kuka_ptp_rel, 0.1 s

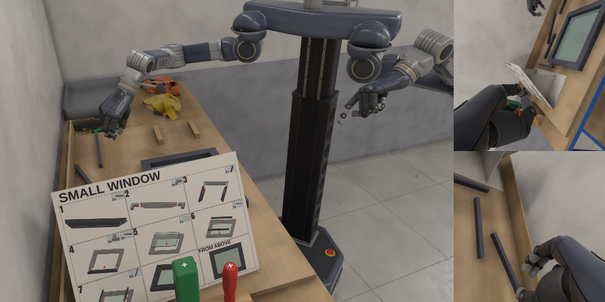R joints 68 80 -77 86 61 -64 5, 578 -415 195, 8 -24 -97, 99 13 5, 22, tips 15 29 125, 23 65 125, 6 66 125, -10 40 66, -22 39 59. L joints 95 86 -57 115 114 -72 -45, 400 301 330, 42 8 -90, -47 87 -14, 0, tips 33 -78 95, 29 -110 121, 6 -40 64, -10 -38 58, -22 -37 54. Torso joints 624. Base. Camera 1279 430 749, -73 -45 -51, -52 85 -1

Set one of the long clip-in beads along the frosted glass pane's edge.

R: PTP_REL {A1 -3.13, A2 -1.30, A3 -0.34, A4 -5.56, A5 -2.50, A6 1.07, A7 3.11}
R: GRIP(22.2)
